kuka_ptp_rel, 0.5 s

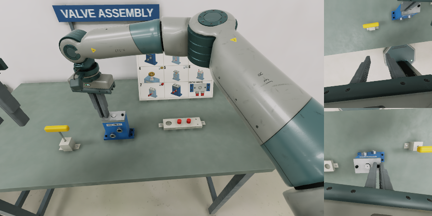R joints 103 -7 -99 76 -75 83 93, 566 175 139, 0 0 -100, 20 98 0, 8. L joints 113 63 -78 128 -61 108 -111, 406 323 296, 0 0 -100, -2 -100 0, 48. Torso joints 678. Camera 137 -6 558, 72 -8 -69, -10 -99 0

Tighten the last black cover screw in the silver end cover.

R: PTP_REL {A1 3.26, A2 -0.85, A3 -4.67, A4 -0.17, A5 4.67, A6 -3.78, A7 55.57}
R: GRIP(0.0)
